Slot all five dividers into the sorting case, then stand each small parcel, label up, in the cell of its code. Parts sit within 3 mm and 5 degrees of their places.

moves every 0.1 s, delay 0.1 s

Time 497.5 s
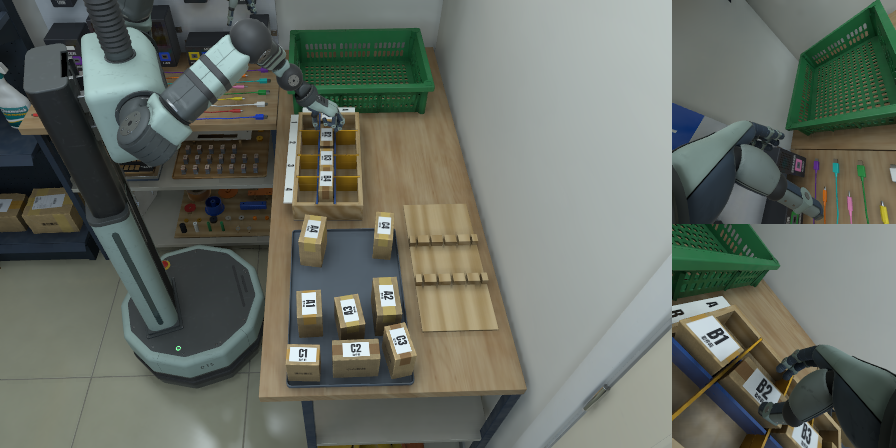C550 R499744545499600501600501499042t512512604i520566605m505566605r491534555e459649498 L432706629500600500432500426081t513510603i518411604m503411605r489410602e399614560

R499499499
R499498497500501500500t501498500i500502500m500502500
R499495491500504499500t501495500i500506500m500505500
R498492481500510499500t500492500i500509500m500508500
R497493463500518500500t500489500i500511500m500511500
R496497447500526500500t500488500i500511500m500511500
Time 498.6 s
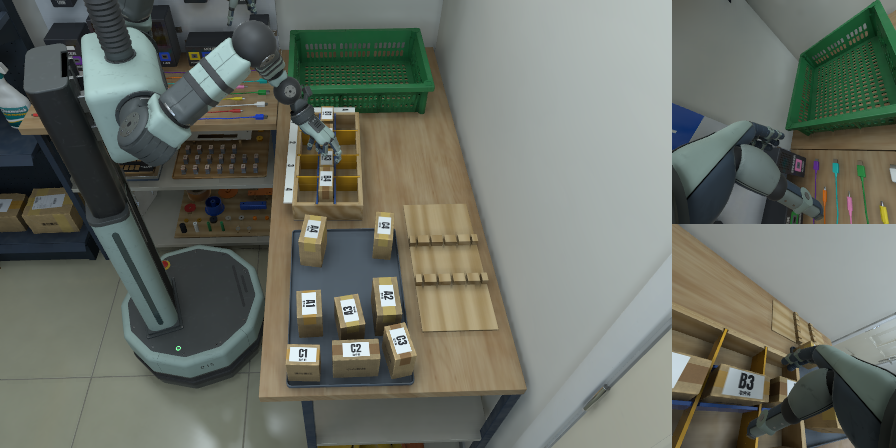C550 R497742510500600502581501442080t512493604i520585605m505585605r491534555e463643487 L432706629500600500432500426081t513510603i518411604m503411605r489410602e399614560

R494499431499536500500e508496471
R495499431500535500500e510499465
R495500430500535500500e506497466
R495500431500535500500e504497466
R494499431499536500500e505501461
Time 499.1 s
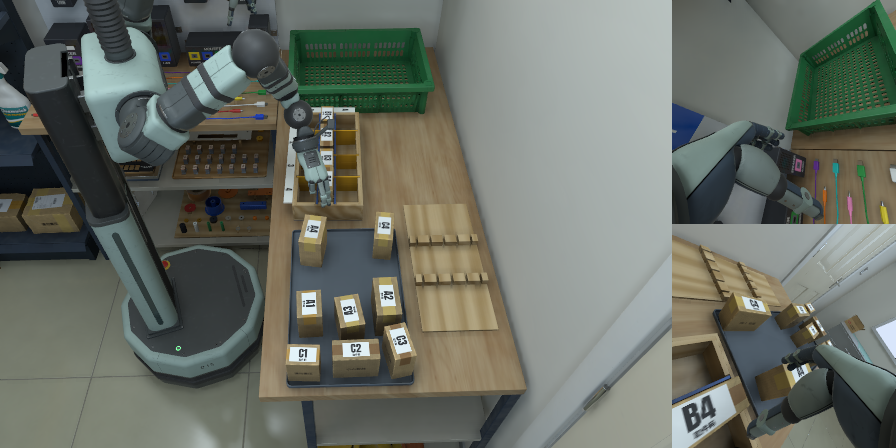C550 R495742471501600501524501403080t512493604i520586605m505586605r491534555e466640468 L432706629500600500432500426081t513510603i518411604m503411605r489410602e399614560

R494499431499536500500e505506455
R495499432499535500500
R494499432500535500500e499505462
R494500432500535500500e498505467
R495499432500535500500
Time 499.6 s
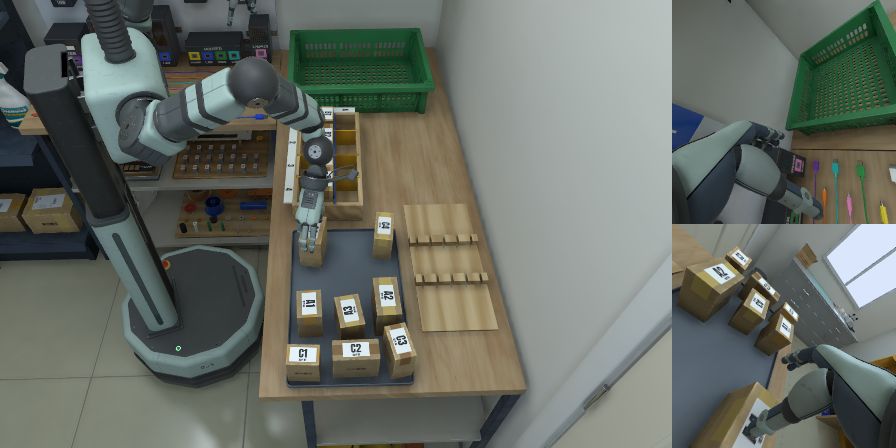C550 R492742439501600500467500406080t512493604i520586605m505586605r491534555e466641449 L432706629500600500432500426081t513510603i518411604m503411605r489410602e399614560

R495499433499535500500
R494499432499535500500
R494500432499535500500
R494500432500536500500e509531486
R494501433500536500500e514543492
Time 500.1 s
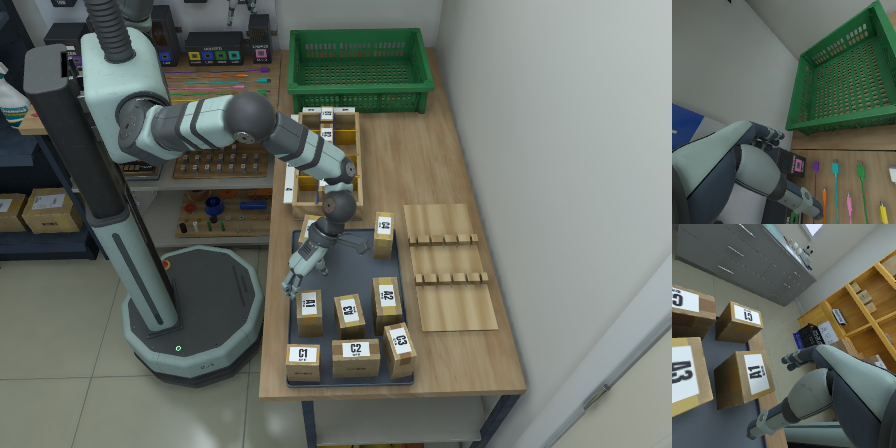C550 R490742400500600500414500449080t512493604i520586605m505586605r491534555e467653431 L432706629500600500432500426081t513510603i518411604m503411605r489410602e400614560

R496502436499534499500e516557492
R497505442499530499500
R498510457499522499500
R498513474500514499500
R498508488500507499500
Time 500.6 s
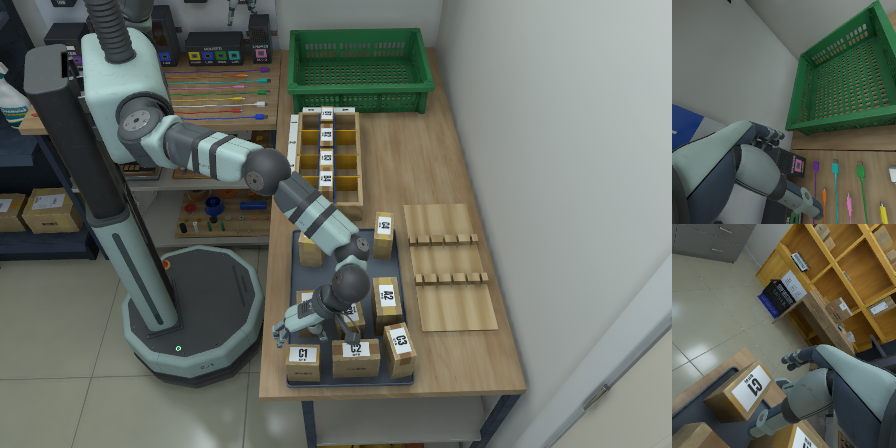C550 R488744372500600499400500495080t512493604i520586605m505586605r491534555e471677426 L432706629500600500432500426081t513510603i518411604m503411605r489410602e399614560

hold
R499499502
hold
hold
R499503502
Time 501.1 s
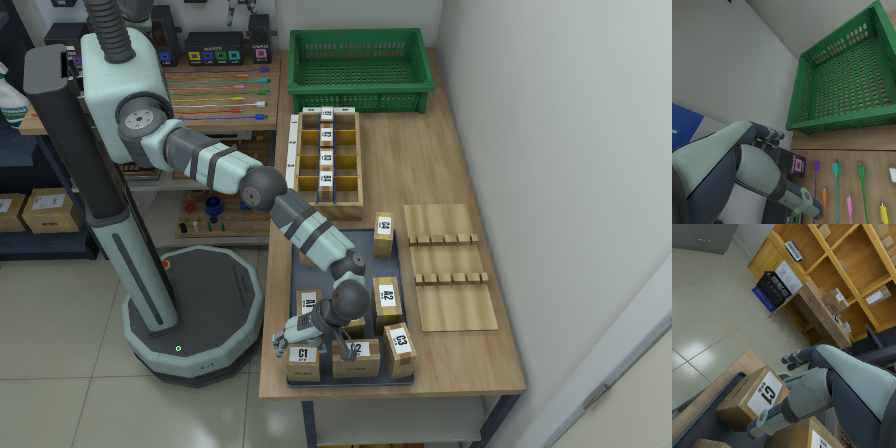C550 R488747369500600499400500502080t512493604i520586605m505586605r491534555e469683423 L432706629500600500432500426081t513510603i518411604m503411605r489410602e399614561

R499507504500500499500
R499512504
R499515503500500499500
R499514501
R498511501
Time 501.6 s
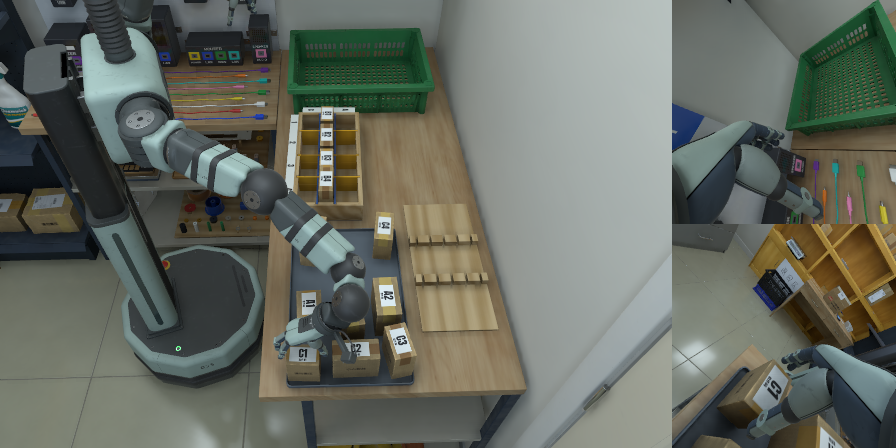C550 R488752370501600499400501502080t512493604i520586605m505586605r491534555e469686423 L432706629500600500432500426081t513510603i518411604m503411605r489410602e399614560

R498506501
hold
hold
hold
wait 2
R498499502
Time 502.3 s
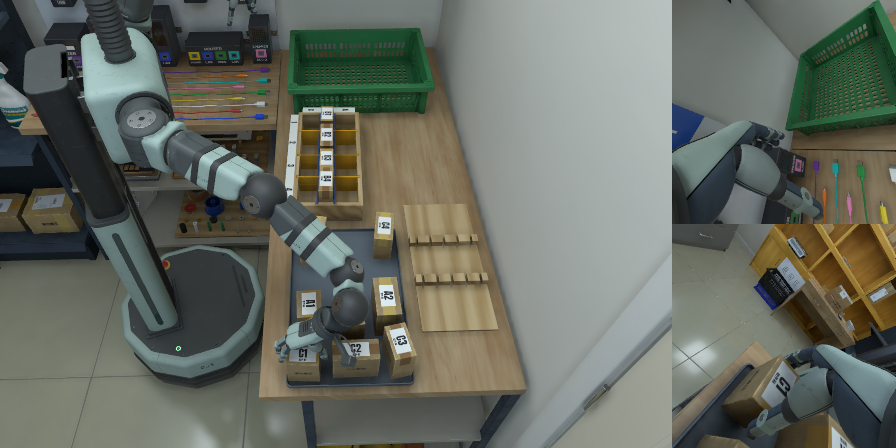C550 R488755370501600499400501502080t512493604i520586605m505586605r491534555e469687423 L432706629500600500432500426081t513510603i518411604m503411605r489410602e399614561

hold
R498498502
hold
R498499501
Rt500501500i500499500m500499500
Rt500505500i500496500m500495500
Rt500505500i500495500
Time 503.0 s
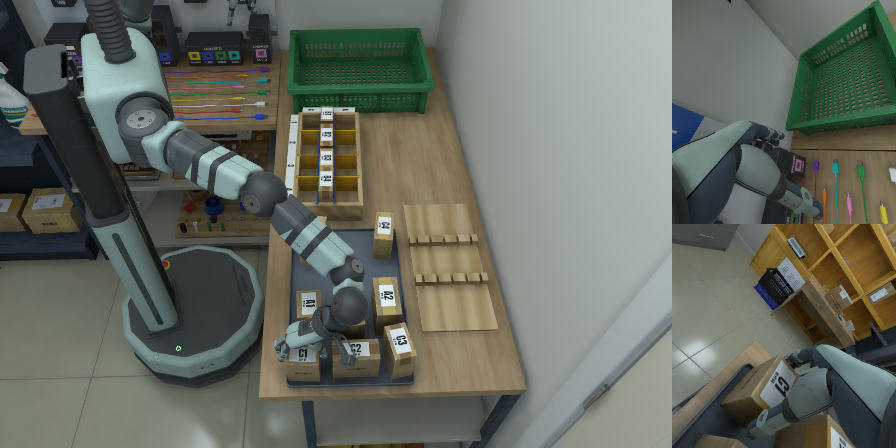C550 R488755371501600499400501502080t512493604i520585605m505586605r491534555e469687423 L432706629500600500432500426081t513510603i518411604m503411605r489410602e399614560

Rt500505500i500496500m500495500
Rt500505500i500496500m500495500
Rt500505500i500496500m500495500
Rt500499500i500498500m501500500
Rt500505501m500498500
Rt500510501i500498501m500497500r500500498
Rt500514501i499496501m500494500
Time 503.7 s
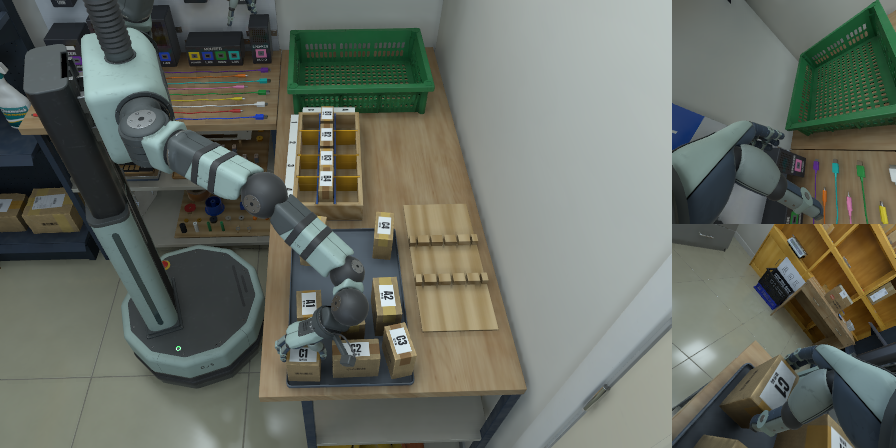C550 R488755371501600499400501502068t513498604i520579605m505579605r491534555e469687423 L432706629500600500432500426081t513510603i518411604m503411605r489410602e399614560

R498498501i499495501r500500497
R498492501
R499483501i500494500m500494500r500500498
R499466503500499500500r500500498
R499450505500497500500r500500498
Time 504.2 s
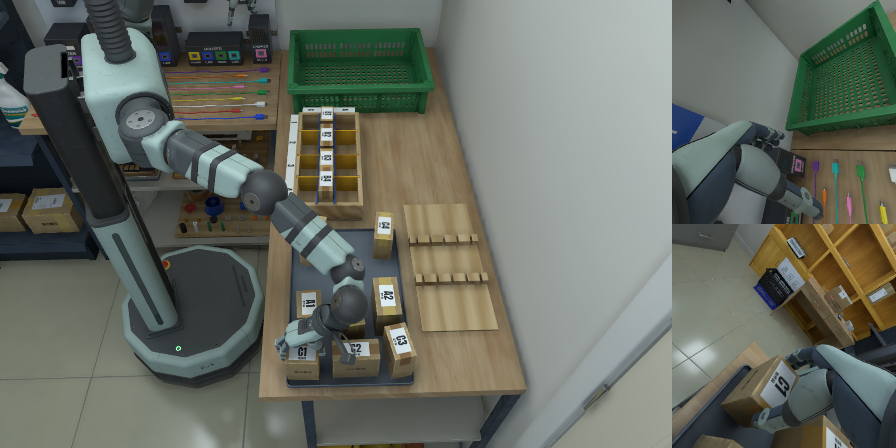C550 R488751371501600500400501501065t512501605i520579606m505579605r492534552e470681424 L432706629500600500432500426081t513510603i518411604m503411605r489410602e399614561

R501440516500490500500
R503438528500482500500r500500498
R504446542500473500500
R504460552500466501500
R505477558500461501500r500501498e475436526
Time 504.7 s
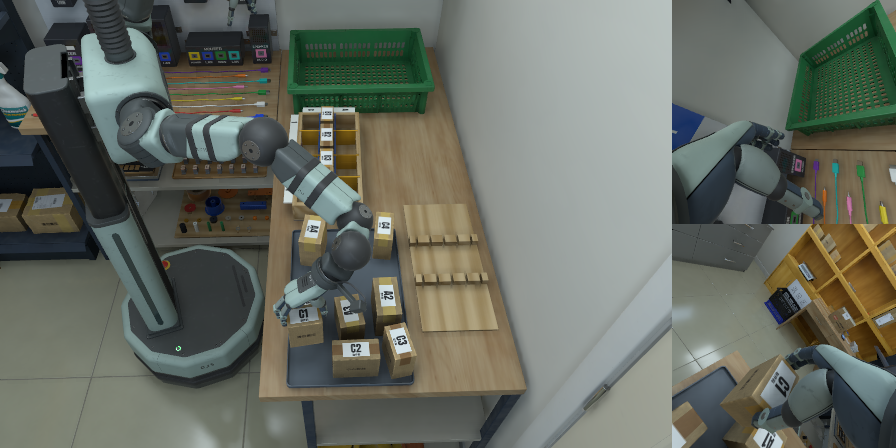C550 R490723384502600500404502472065t512501605i520579605m505579605r492534549e467649436 L432706629500600500432500426081t513510603i518411604m503411605r489410602e399614561

R505490558500460500500e475449524
R505498558500460500500
R505500558500461500500
R504500558500462500500r500501499
R503499558500462500500
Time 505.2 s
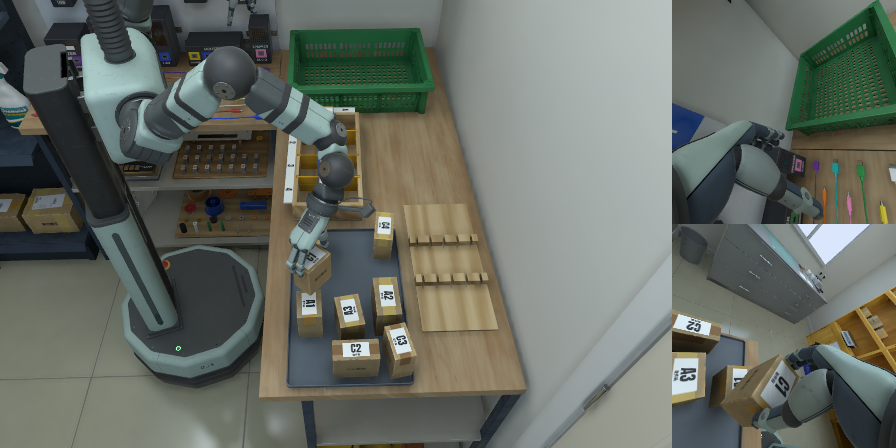C550 R493720410501600500440501420065t512501605i520579605m505579605r491535547e457631446 L432706629500600500432500426081t513510603i518411604m503411605r489410602e399614560

R502499558500461501500
R501499557500461501500
R501499556501461500500
R501499556501461500500e488490516
R501499555500462500500e490493514
